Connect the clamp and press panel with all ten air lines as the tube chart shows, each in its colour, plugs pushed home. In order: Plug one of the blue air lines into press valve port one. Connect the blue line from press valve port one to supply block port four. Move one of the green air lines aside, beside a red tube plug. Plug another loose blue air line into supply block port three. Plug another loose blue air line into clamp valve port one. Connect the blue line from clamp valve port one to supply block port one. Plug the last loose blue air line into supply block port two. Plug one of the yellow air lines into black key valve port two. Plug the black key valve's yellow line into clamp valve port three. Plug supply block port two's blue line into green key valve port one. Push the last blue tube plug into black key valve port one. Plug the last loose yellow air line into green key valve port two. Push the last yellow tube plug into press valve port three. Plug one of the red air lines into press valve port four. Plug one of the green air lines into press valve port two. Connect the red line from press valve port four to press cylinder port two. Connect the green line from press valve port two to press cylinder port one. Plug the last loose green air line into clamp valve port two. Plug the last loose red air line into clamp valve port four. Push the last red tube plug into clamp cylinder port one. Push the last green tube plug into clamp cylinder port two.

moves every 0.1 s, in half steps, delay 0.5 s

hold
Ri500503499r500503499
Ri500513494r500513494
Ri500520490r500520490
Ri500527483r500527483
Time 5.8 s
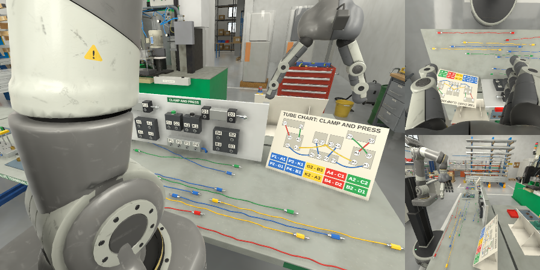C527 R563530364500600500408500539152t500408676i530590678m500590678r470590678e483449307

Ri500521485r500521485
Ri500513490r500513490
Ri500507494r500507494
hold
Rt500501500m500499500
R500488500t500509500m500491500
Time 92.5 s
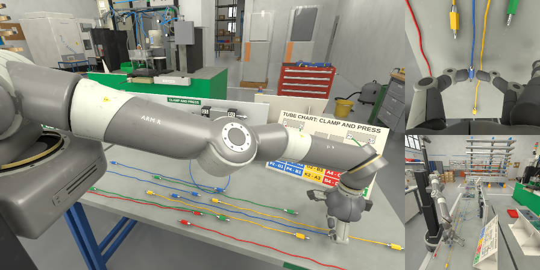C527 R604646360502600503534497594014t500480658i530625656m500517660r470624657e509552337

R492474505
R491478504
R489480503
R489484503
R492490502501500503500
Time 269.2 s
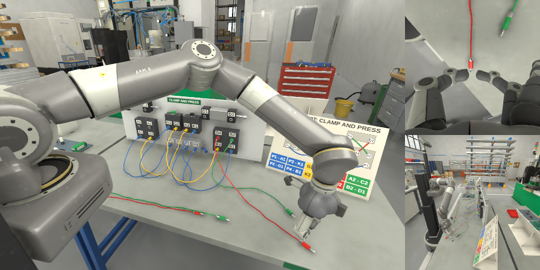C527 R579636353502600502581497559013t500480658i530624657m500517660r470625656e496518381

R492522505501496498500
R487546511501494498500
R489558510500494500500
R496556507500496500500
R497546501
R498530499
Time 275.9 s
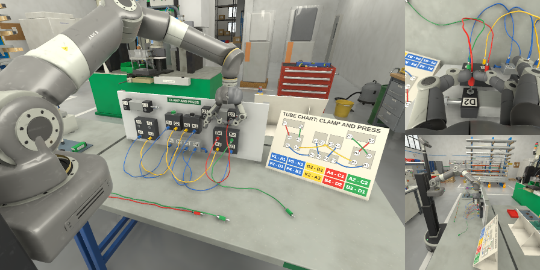C527 R527590453500600501406500533002t500486658i530595676m500511660r470599675e443490409

R500494507508496498500
R499490509515492495500
R499490506512494496500
R498494508507498497500
hold
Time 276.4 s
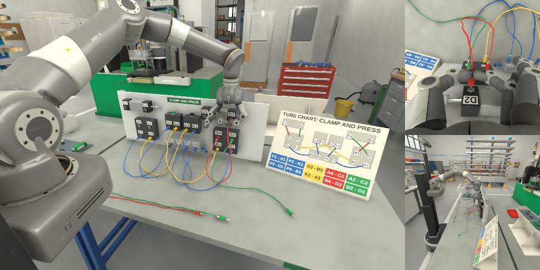C527 R528591455500600501406500533002t500486658i530595676m500511660r470599675e445491409

hold
hold
R500498512503498499500
R501498514506496499500
R501496517508496498500
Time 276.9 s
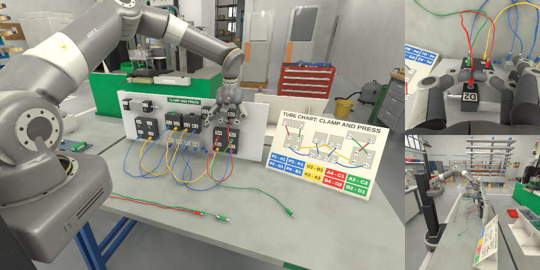C527 R528590455502600508405500530002t500485658i530595676m500511660r470599675e443488408

R500496516508496498500
R499494521506496499500
R500494526
R502492532
R502490534
R500492531
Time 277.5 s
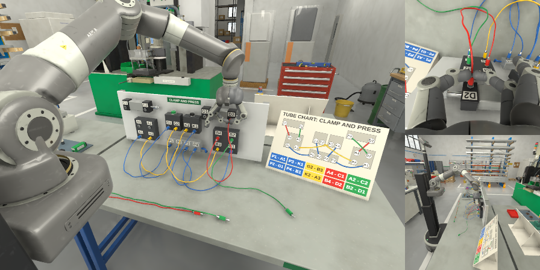C527 R528590456503599510404500529002t500485658i530595676m500511660r470599675e443487408

R497494528
R499496528
R500496526
R498496518
R496494510
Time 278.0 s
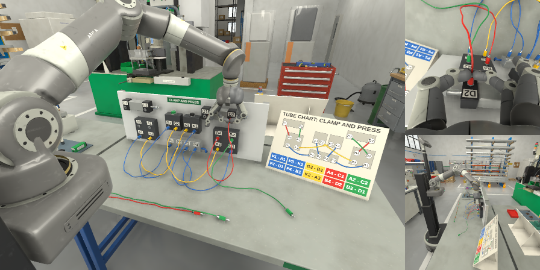C527 R529590457503599511404500528002t500485658i530595676m500511660r470599675e444488408

R495496504
R496496500
R496496500
hold
hold
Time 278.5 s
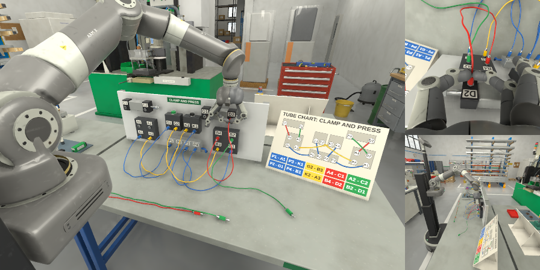C527 R529590458503599512404500528002t500485658i530595676m500510660r470599675e444488408

Rt500507496m500489494r500499500
Rt500499500m500499500r500499500
Rt500498500m500502500r500501500
Rt500497500m500503500r500501500
Rt500497499m500505500
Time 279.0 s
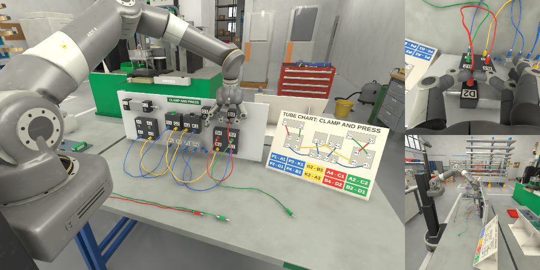C527 R529590458503599513404500528002t500485658i530595676m500510660r470599675e443487407

Rt500495499i500509496m500506500r500507496
Rt500498500i500519490r500514491
Rt500499500i500518490r500515490
Ri500516489r500515489
Ri500512491r500513490
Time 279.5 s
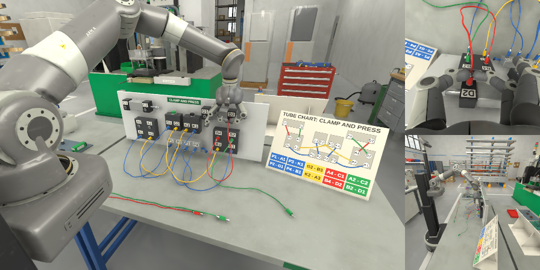C527 R528589457503599513404500527006t500483659i530595676m500512660r470599675e443487407

R499492497i500509493
R498476492i500506495r500505496
R492466479t500501500
R486464458
R491464438500510500500r500501499
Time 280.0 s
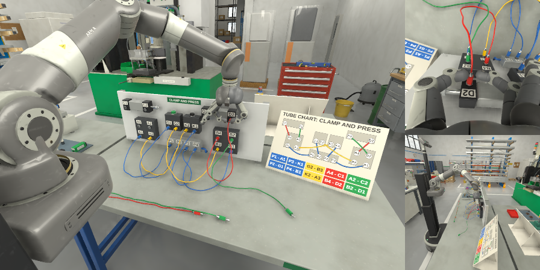C527 R528589457503599513404500527014t500480658i530616663m500517660r470617663e443487407

R511464420499526502500
R532474417496542502500
R553488422496556502500
R560502433496562502500
R559512442495564504500
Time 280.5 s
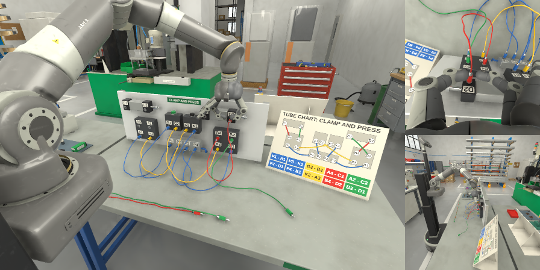C527 R526582451504599513404500528013t500480658i530624657m500517660r470624658e440481404

R554516446498564503500
R550522449498564503500
R548524452498564503500
R547526454499564502500
R543528456501564503500
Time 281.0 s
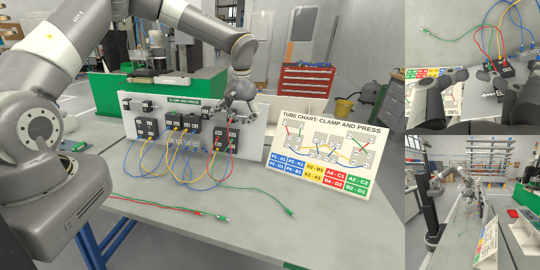C527 R538578430507599509428499569013t500481658i530624657m500517660r470625657e441476401

R542530458501564503500
R542534458501564503500
R542536458501564503500
R541538457501564503500
R541540460503564502500
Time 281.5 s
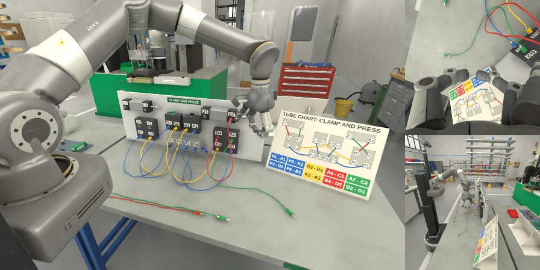C527 R550584417507600503476499597013t500481658i530624657m500517660r470625657e452484402

R542546458503564502500
R542552455503564502500
R543558456504562500500
R544566454503562499500
R541578457503554499500
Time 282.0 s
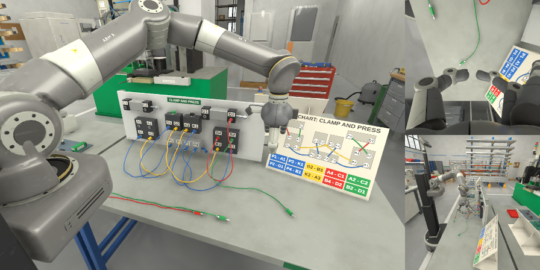C527 R563595404504600500543498590013t500481658i530624657m500517660r470625657e465494401

R534586464503540499500
R525586475503522499500
R512582488501508498500
R505570496
R500556500
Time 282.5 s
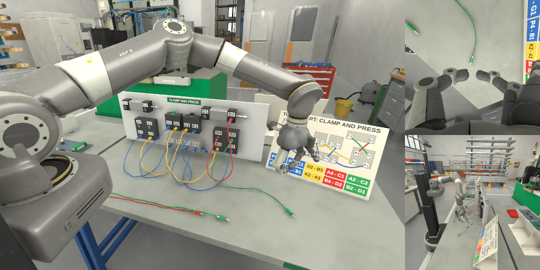C527 R575611392502600500587498550013t500481658i530624657m500517660r470625657e479506396

R499536502
R500516500
R500502500
hold
hold
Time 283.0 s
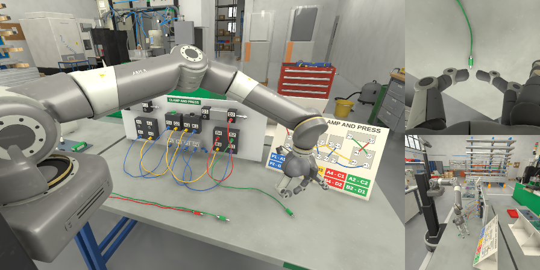C527 R579633387502600501593498536013t500481658i530624657m500517660r470625657e488522392

hold
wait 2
R493522507
R490546513500498500500
R491558511
R496554507501498498500
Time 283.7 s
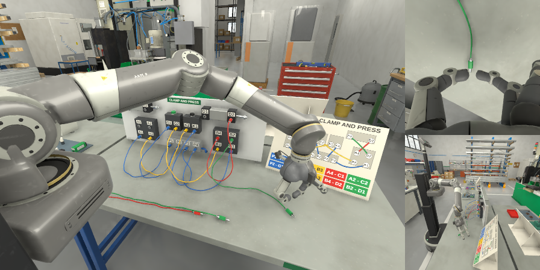C527 R579636387503600501593497536013t500481658i530624657m500517660r470625657e488525392

R499544502
R500530500
R500516500
R500506500
hold
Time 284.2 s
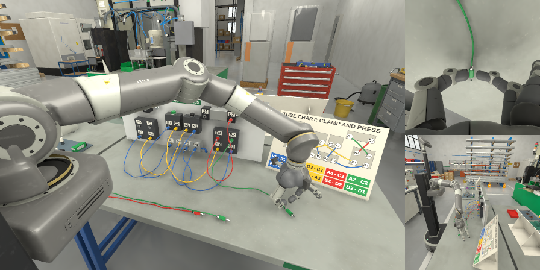C527 R578644389503600501593497537013t500481658i530624657m500517660r470625657e488530393

hold
hold
hold
hold
Rt500505500m500495500
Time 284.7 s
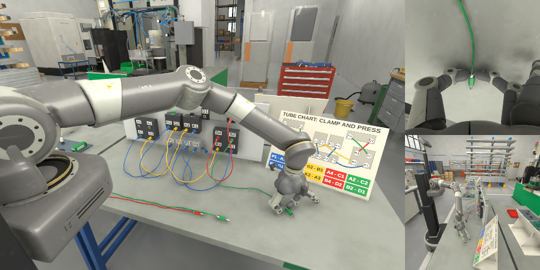C527 R578652389503600501592496538013t500481658i530624657m500517660r470625657e489535392

hold
Rt500505500m500495500
Rt500504500m500494500
Rt500499500m500499500
Rt500501498i500498502m500495497r500498502
R500496500i500495504r500495504
R500488500t500504498i500494505m500494497r500494505
R500472500i500494505r500494505
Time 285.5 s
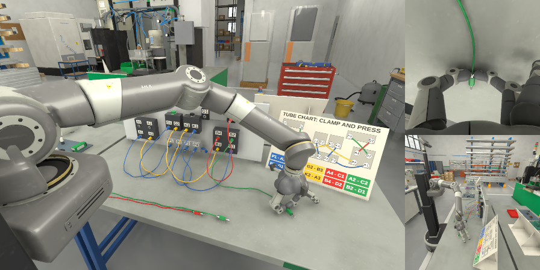C527 R578652389504600502593496538004t500485658i530624657m500513661r470625657e489535392

R500458500t500504498i500495504r500495504
R494442501500498500500t500504498i500495503m500493497r500495504
R485426502499494502500t500505498i500496503m500492496r500496503
R472414507499484502500t500505497i500497502r500496503
R459410510499470502500t500506497i500497502m500491495r500496503
